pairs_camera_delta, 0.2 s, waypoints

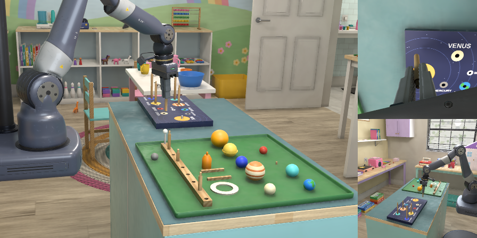R -47 -89 1679, 5 94 33, -54 -25 80, 9. Base. Camera 523, 3 -96 -29

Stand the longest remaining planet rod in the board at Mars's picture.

position x=-9 y=-11 z=+51 rotation rx=+0.8 ry=-6.2 rz=-2.0 grip=-9 | base forward=+0 left=+0 turn_left=+0.0
